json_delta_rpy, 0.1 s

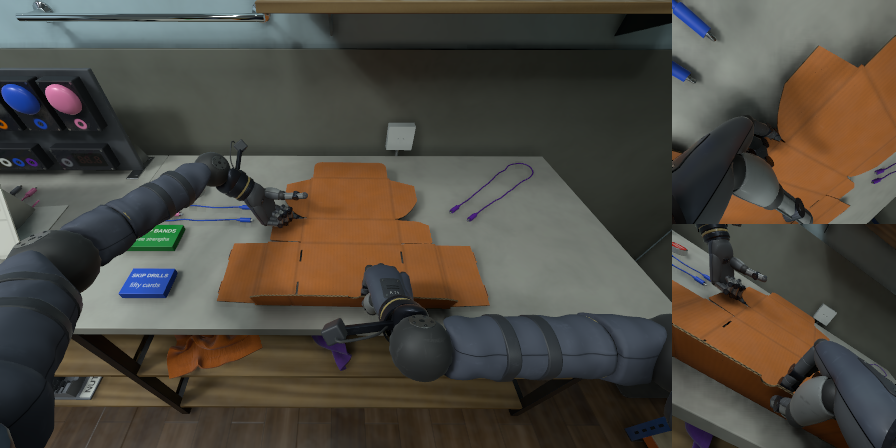R 438 11 60, 28 19 -94, 93 17 31, 0, tips 15 35 124, 18 47 124, 5 47 124, -12 47 122, -28 49 109. L 652 195 67, 7 -98 -16, -20 -17 97, 67, tips 15 9 124, 16 -102 125, 6 -44 74, -10 -40 66, -21 -39 60. Base. Head 10 45. Camera 129 15 563, 69 12 -71, 18 -98 0

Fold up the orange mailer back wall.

{"right": {"thumb": {"thumb_x": -1.4, "thumb_y": -0.7, "thumb_z": -0.2}, "index": {"index_x": 0.2, "index_y": 1.9, "index_z": 0.8}, "middle": {"middle_x": 0.1, "middle_y": 1.7, "middle_z": 1.2}}}
